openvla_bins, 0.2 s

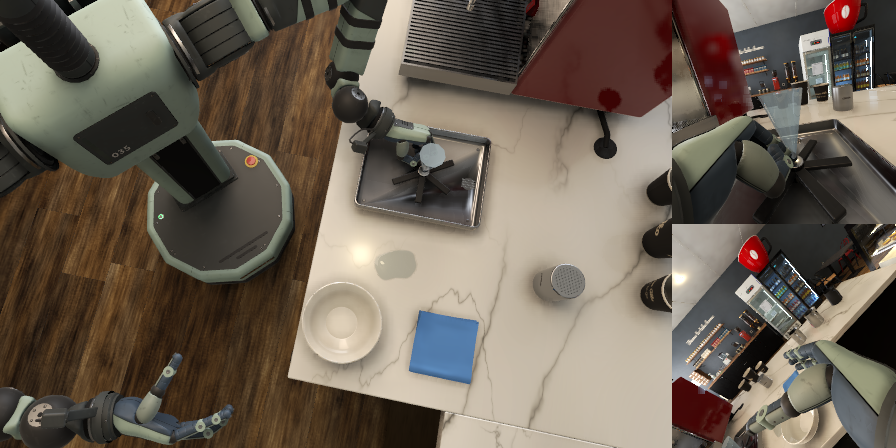R -183 221 647, 74 -66 10, 66 75 2, 81, tips 13 -10 103, 18 89 104, 3 90 105, -11 90 102. L 183 -117 991, 38 76 52, -92 26 29, 0, tips 18 -37 67, 15 -39 104, 5 -37 62, -8 -34 56. Camera 978, 0 -22 -98

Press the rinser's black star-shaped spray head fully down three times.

127 127 128 128 128 128 255 128 128 128 128 128 128 128 128 128 128 128 128 128 129 138 128 128 128 0 128 128 128 128 128 128 128 128 128 128 128 128
